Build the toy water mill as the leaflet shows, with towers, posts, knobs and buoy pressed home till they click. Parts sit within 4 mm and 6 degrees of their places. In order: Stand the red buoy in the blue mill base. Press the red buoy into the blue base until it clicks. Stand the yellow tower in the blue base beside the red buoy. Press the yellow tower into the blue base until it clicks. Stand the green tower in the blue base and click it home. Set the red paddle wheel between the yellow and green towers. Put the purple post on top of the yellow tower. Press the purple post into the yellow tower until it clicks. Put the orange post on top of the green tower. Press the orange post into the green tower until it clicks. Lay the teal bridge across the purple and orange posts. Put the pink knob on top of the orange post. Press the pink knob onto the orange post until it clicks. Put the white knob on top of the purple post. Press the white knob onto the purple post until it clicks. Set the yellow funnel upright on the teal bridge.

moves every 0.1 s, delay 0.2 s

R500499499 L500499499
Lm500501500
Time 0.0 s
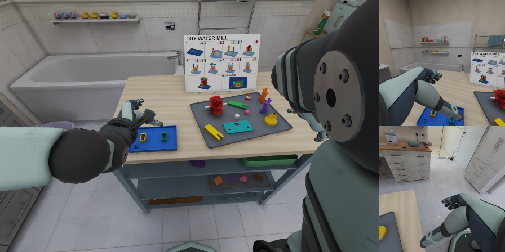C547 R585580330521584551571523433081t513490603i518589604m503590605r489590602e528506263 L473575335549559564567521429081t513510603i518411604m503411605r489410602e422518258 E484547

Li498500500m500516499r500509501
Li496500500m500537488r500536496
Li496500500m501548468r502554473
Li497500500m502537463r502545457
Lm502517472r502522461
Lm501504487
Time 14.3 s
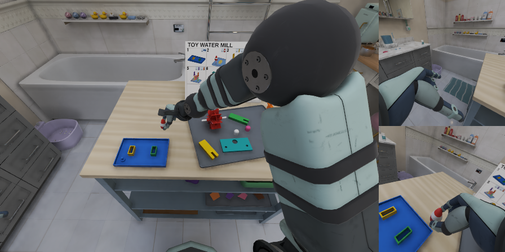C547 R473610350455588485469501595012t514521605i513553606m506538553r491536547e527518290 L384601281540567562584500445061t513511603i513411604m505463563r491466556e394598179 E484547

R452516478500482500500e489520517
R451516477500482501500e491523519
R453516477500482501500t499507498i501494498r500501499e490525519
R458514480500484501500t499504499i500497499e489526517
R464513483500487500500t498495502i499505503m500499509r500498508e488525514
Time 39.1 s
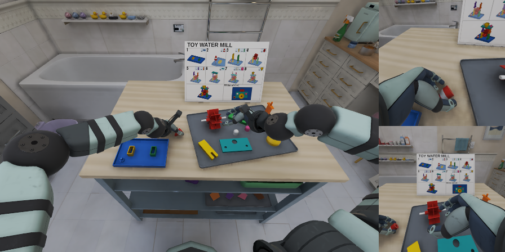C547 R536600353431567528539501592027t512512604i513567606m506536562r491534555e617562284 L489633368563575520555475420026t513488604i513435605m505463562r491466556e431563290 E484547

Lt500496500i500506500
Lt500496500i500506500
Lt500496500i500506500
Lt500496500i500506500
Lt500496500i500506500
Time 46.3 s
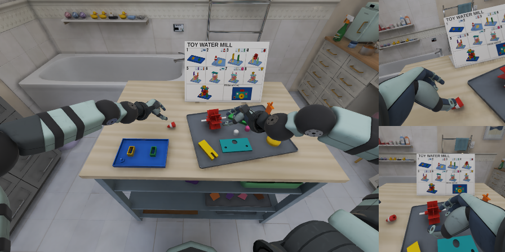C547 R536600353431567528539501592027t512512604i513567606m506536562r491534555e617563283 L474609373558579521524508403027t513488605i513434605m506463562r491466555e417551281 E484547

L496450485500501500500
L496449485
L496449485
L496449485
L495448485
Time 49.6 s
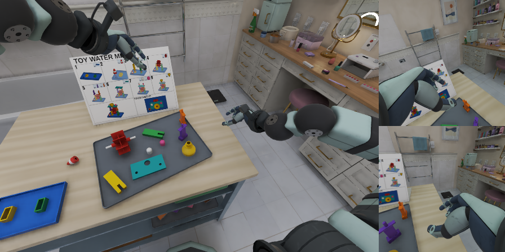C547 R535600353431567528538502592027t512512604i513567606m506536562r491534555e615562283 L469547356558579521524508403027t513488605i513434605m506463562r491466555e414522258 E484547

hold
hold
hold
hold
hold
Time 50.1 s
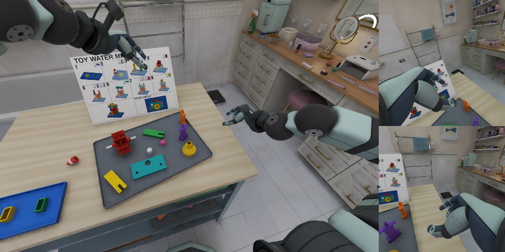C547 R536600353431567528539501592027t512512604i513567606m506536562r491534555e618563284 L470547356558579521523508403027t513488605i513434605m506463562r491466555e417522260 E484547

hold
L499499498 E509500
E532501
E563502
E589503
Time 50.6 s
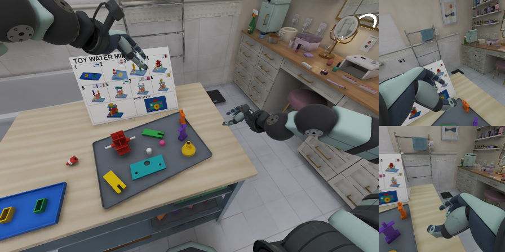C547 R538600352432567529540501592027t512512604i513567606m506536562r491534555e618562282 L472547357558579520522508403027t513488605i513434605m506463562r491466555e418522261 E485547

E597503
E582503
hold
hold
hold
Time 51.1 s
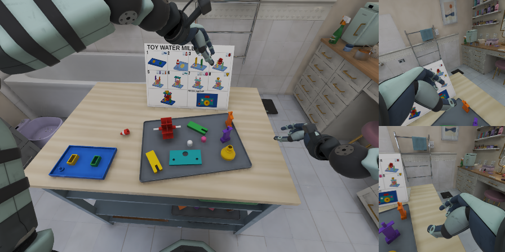C548 R584600328450567554574501567027t512512604i513567606m506536562r491534555e629562230 L526547359561579494480508402027t513488605i513434605m506463562r491466555e437522293 E509548

hold
hold
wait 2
B500501500
B500508500
B500520500
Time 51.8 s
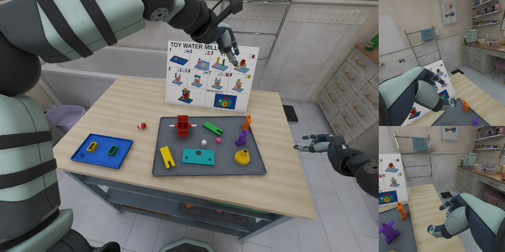C548 R589600324452567557577501563027t512512604i513567606m506536562r491534555e629562224 L533547357561579491475508403027t513488605i513434605m506463562r491466555e440522297 E512548

B500533500
B500544501
B500553501
B501560501
B501564501
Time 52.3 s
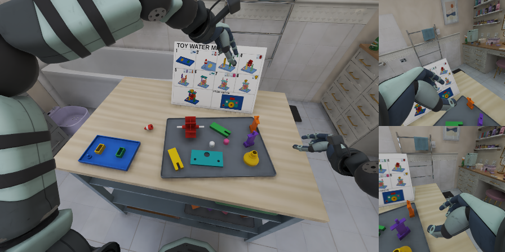C548 R588600324452567557577501563027t512512604i513567606m506536562r491534555e625561225 L532547358561579491475508403027t513488605i513434605m506463562r491466555e436522297 E512548

B500566501
B500566501
B500564501
B501558501
B501551500
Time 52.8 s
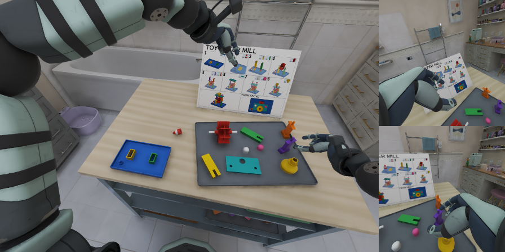C548 R589600324452567557577501563027t512512604i513567606m506536562r491534555e626562225 L533547357561579491475508403027t513488605i513434605m506463562r491466555e437522297 E512548

B500541500
B500529500
B500517501
hold
hold
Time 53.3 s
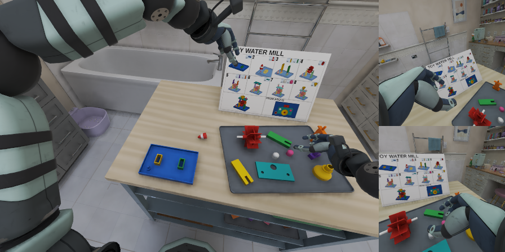C548 R590599323453568557577501563027t512512604i513567606m506536562r491534555e630562224 L533547357561578491475508403027t513488605i513434605m506463562r491466555e441522296 E512548

hold
hold
hold
hold
hold
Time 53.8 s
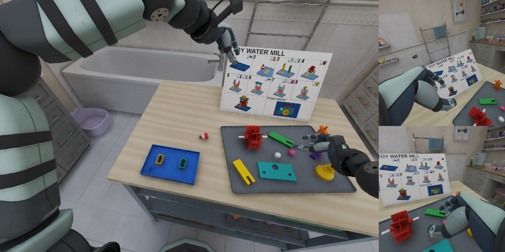C548 R589600324452567557577501563027t512512604i513567606m506536562r491534555e628562224 L533547357561579491475508403027t513488605i513434605m506463562r491466555e440522297 E512548

hold
hold
hold
L497503499503503500500t500501500i500499500
L496508499507507500500
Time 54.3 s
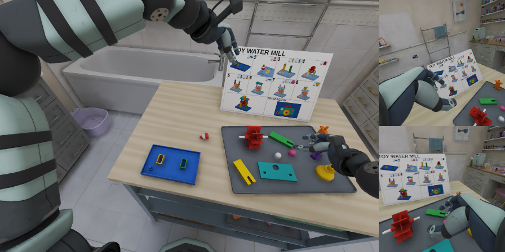C548 R589600324452567557577501563027t512512604i513567606m506536562r491534555e629562224 L533547357561579491475508403027t513488605i513434605m506463562r491466555e440522297 E512548

L495512498510510501500
L494515498512512501500
L494516498514514501500
L494517498514514501500
L494517498514514501500
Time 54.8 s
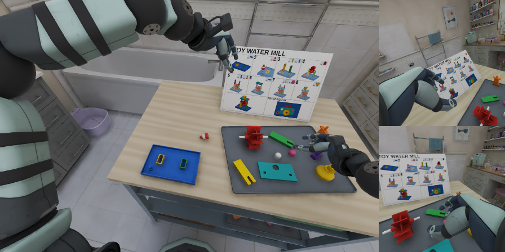C548 R589600324452567557577501563027t512512604i513567606m506536562r491534555e629562224 L531553357558581494461522411028t513489605i513433605m506463562r491466555e433526299 E512548

L494517498514514500500
L494516498514514500500
L494517498514514501500
L494517498514514501500
L494517498514514501500
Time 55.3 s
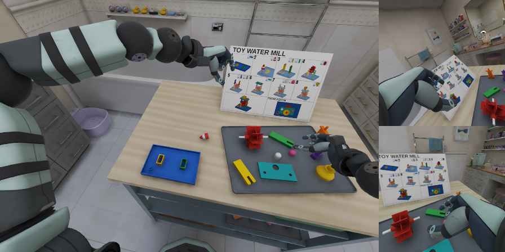C548 R589600324452567557577501563027t512512604i513567606m506536562r491534555e629562224 L529562357556583501440542432028t513489605i513433605m506463562r491466555e426533302 E512548

L494517498514514501500
L494517498514514501500
L494517498514514501500
L494517498514514501500
L494517498514514501500
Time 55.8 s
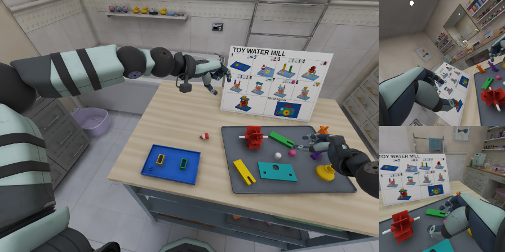C548 R589600324452567557577501563027t512512604i513567606m506536562r491534555e629562224 L526571356555583508425554462028t513489605i513433605m506463562r491466555e422540304 E512548

L494517498514514501500
L494517498514514501500
L494517498514514501500
L494517498514514501500
L494517498514514501500
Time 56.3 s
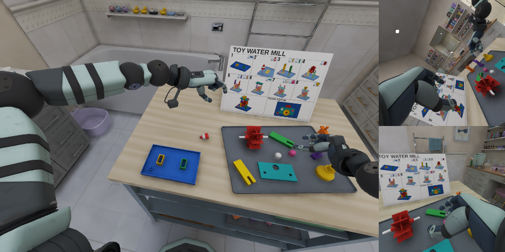C548 R589600323452567557577501563027t512512604i513567606m506536562r491534555e629562224 L524580356556581515418557497028t513489605i513433605m506463562r491466555e421545307 E512548

L494517498514514501500
L494517499514514501500
L494517498513514501500
L494517498513514501500
L494517498514514501500
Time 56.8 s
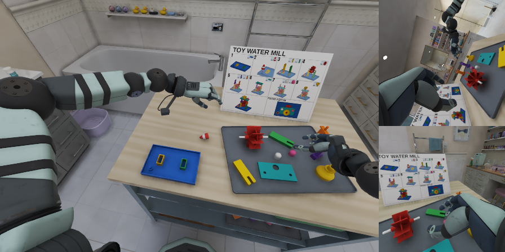C548 R589600323452567557577501563027t512512604i513567606m506536562r491534555e629562224 L521589356559578521420551532028t513489605i513433605m506463562r491466555e423549309 E512548

L494517498514514501500
L494517498514514501500
L494518499514514501500
L494517499514514501500
L494517499514514501500
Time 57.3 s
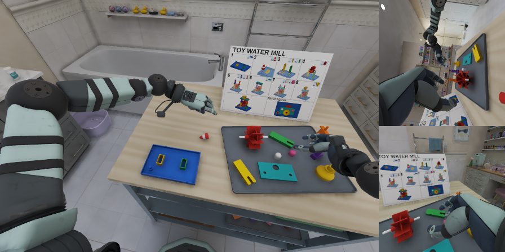C548 R589600323452567557577501563027t512512604i513567606m506536562r491534555e629562224 L518599356563574525432538563028t513489605i513433605m506463562r491466555e427551312 E512548

L494517498514514501500
L494517498514514501500
L494518498514514501500
L494518499514513501500
L494517499514514501500
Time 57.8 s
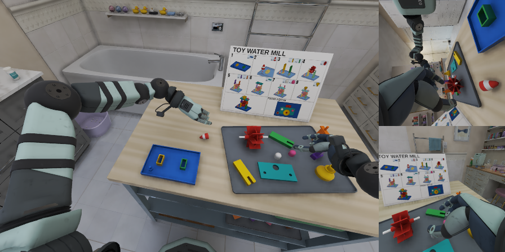C548 R589600323452567557577501563027t512512604i513567606m506536562r491534555e629562224 L516608355568569526450517585028t513489605i513433605m506463562r491466555e433553314 E512548

L494517499514514501500
L494517498514514501500
L494517498514513501500
L494516499513512501500
L495514499512511501500
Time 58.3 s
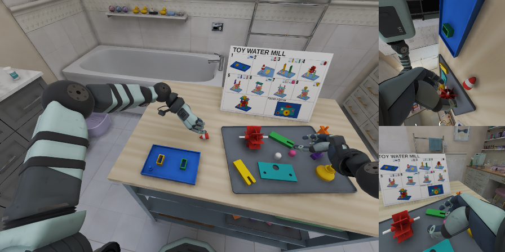C548 R589600323452567557577501563027t512512604i513567606m506536562r491534555e629562224 L513617355573564525474493596028t513489605i513433605m506463562r491466555e439554316 E512548

L496510499509509501500
L497507499506506500500
L498503499503503500500
hold
L499499499
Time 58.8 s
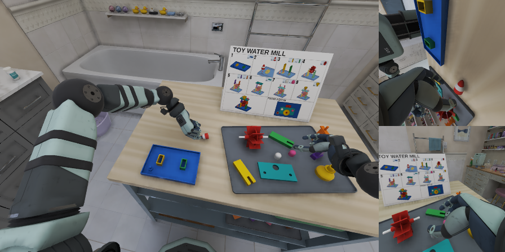C548 R589600323452567557577501563027t512512604i513567606m506536562r491534555e629562224 L511623355576561523489476597028t513489605i513433605m506463562r491466555e443553316 E512548

hold
L500500499
L507506498501500500500
L514511497
L515515498501500500500
L513515500
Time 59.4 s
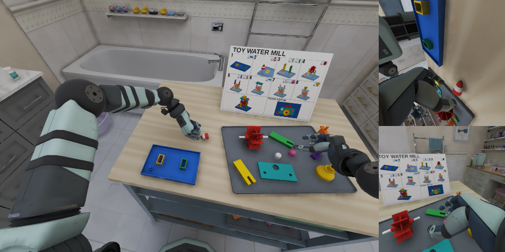C548 R589600323452567557577501563027t512512604i513567606m506536562r491534555e629562224 L514625355576560524490475596028t513489605i513433605m506463562r491466555e446555317 E512548

L510514501
L507511501
L503506500
L500502499
hold
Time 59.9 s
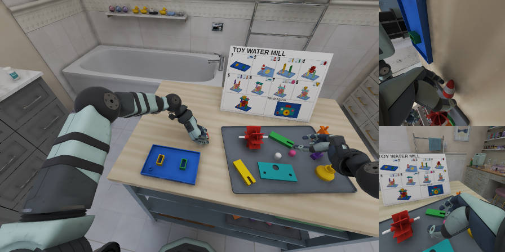C548 R589600323452567557577501563027t512512604i513567606m506536562r491534555e629562224 L520632356576560524490475596028t513489605i513433605m506463562r491466555e450560318 E512548

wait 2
Lt500498500i500502500
L499500500t500495500i500505500
hold
L500500499t500495500i500505500
Lt500495500i500505500
L499499499t500495500i500505500
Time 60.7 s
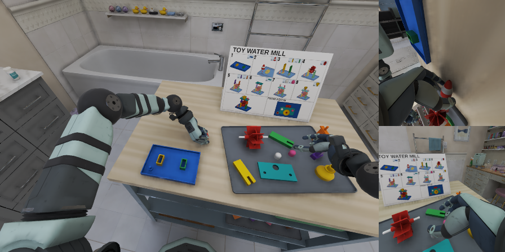C548 R589600323452567557577501563027t512512604i513567606m506536562r491534555e629562224 L520633356576560524490475596021t513484605i512438605m506463562r491466555e450561318 E512548

Lt499495500i500506500
Lt499495500i500506500
Lt500495500i501506500
L499497499t500499500i500502500
L499486499t501495498i501506498
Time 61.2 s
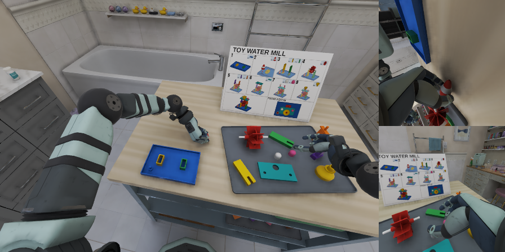C548 R589600323452567557577501563027t512512604i513567606m506536562r491534555e629562224 L520633356576560524490475596012t512478605i512444606m506463562r491466555e450561318 E512548

L498475498498499500500t501490497i501510497m500500497r500500498
L494474495493495500500t502487496i502511496
L490481492488491499500t501488497r500500497
L487488492485489499500t501488497i502511497m500500497
L487492492484489499500r500500498
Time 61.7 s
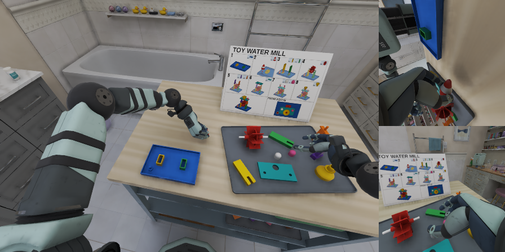C548 R589600323452567557577501563027t512512604i513567606m506536562r491534555e629562224 L518624354575562523483484597010t513477604i513446605m506463559r491466553e445556317 E512548

L487494492484489499500m500500497r500500498
L487494492484489499500
L487494491484489499500m500500497r500500498
L487495491483489499500
L488495492484489499500m500500498r500499498
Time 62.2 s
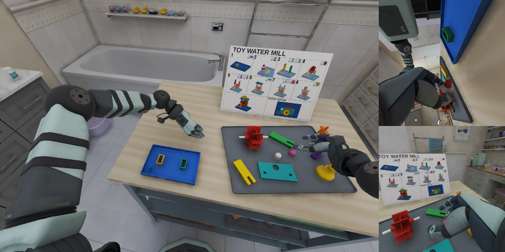C548 R589600323452567557577501563027t512512604i513567606m506536562r491534555e629562224 L511620350571567520463512592010t513477604i513446605m506463556r491466550e434557315 E512548

L487494492484488500500
L487493492484488500500m500499499r500499498
L487494492484489499500
L488495492484489499500
L488495492484489499500
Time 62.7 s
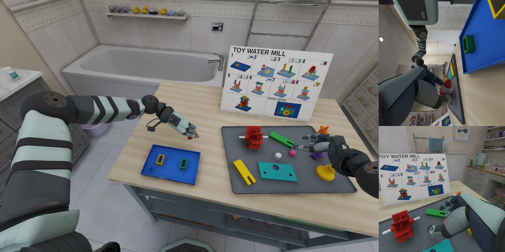C548 R589600323452567557577501563027t512512604i513567606m506536562r491534555e629562224 L505618346569571514446538575011t513477604i513446605m506462553r491465548e422559312 E512548

L487494492484489499500
L487495492484489500500
L487495492484488500500
L487496491484488499500
L487497492484489499500
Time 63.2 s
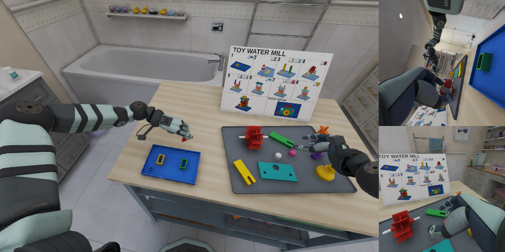C548 R589600323452567557577501563027t512512604i513567606m506536562r491534555e629562224 L499616342568573507433557548011t513477604i513446605m506462553r491465547e411561306 E512548

L487497492484489499500
L488498492484489500500
L488499492484489500500
L488499492484489499500
L487499492484488499500
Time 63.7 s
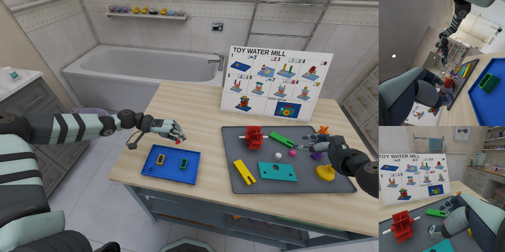C548 R589600324452567557577501563027t512512604i513567606m506536562r491534555e629562224 L493615338568573499427567514011t513477604i513446605m506462553r491465547e402563299 E512548

L487500492484488500500
L487500491484489500500
L488500491484489499500
L488501492484489499500
L487502492484489500500
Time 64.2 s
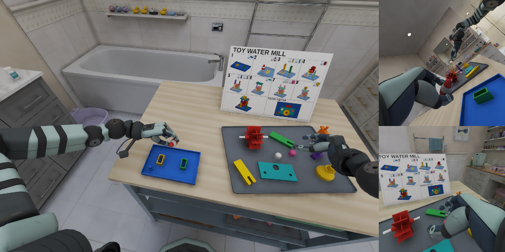C548 R589600324452567557577501563027t512512604i513567606m506536562r491534555e629562224 L486615334570571492429568479011t513477604i513446605m506462553r491465547e393565290 E512548

L487503492484489500500
L487503492484488500500
L488503492484488499500
L488503492484489499500
L487504492484489500500
